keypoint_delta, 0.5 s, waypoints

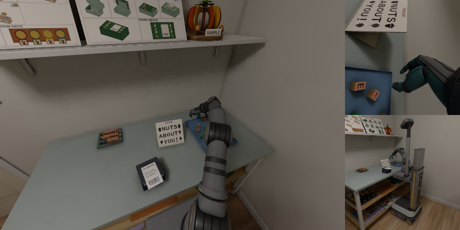R 161 555 685, 12 93 34, -93 -1 36, 18, tips 13 18 105, 13 60 105, 5 37 62. Base. Camera 676, 0 62 79, 100 0 0

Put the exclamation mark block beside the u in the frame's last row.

R547572504506493518496493516t500500500i500500500m500500500 B500500500
